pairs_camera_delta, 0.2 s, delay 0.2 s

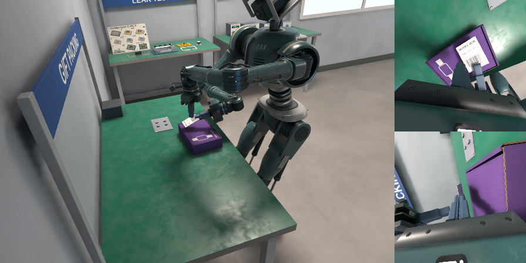R 0 -71 1278, -94 32 8, 30 75 59, 0. L -28 -80 1222, 3 85 52, 40 -48 78, 0. Base. Camera 718, -6 -85 -53

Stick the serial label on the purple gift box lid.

R: position x=+35 y=+19 z=-19 rotation rx=-0.2 ry=-0.6 rz=+0.2 grip=-1 | L: position x=+0 y=+0 z=+0 | base forward=+0 left=+0 turn_left=+0.0
